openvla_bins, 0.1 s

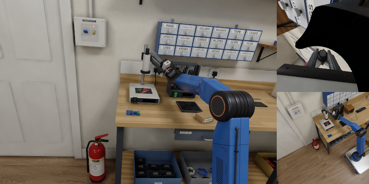R 92 -264 1198, -63 -68 38, -10 56 82, 38. Camera 508, 8 -91 -40

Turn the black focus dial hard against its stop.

128 127 128 121 128 127 40
